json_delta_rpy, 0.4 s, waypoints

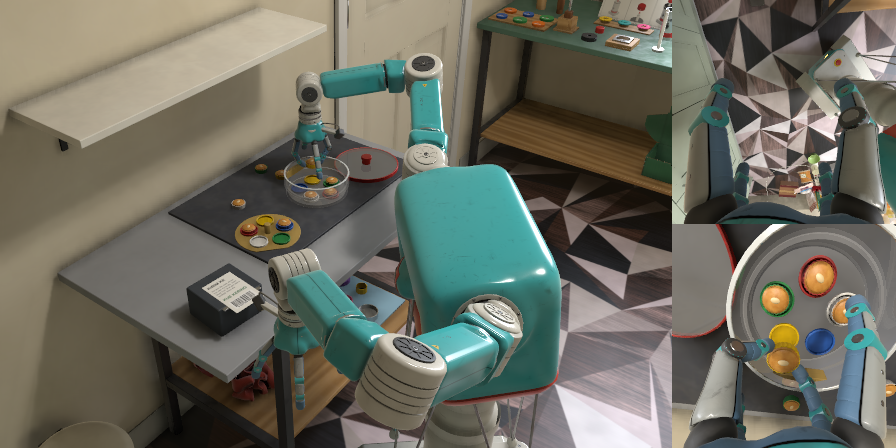R 311 -605 75, -1 -1 -100, 98 21 -1, 31, tips 0 -23 123, 82 0 119, 0 22 123, -81 0 119. L 371 227 146, 1 0 -100, 0 -100 0, 126, tips 0 73 123, 73 0 123, 0 -73 123, -73 0 123. Base. Camera 369 1126 1081, -6 -82 -57, -100 7 0

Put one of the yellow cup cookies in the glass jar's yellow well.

{"right": {"position": {"x": 0.9, "y": -1.2, "z": -35.7}, "grip": 0.13, "thumb": {"thumb_x": 0.0, "thumb_y": 5.6, "thumb_z": -1.9}, "index": {"index_x": -0.3, "index_y": 0.0, "index_z": 0.2}, "middle": {"middle_x": 0.0, "middle_y": -7.3, "middle_z": -2.4}, "ring": {"ring_x": -0.8, "ring_y": 0.0, "ring_z": -0.2}}, "left": {"position": {"x": 0.0, "y": -0.1, "z": 0.0}}}
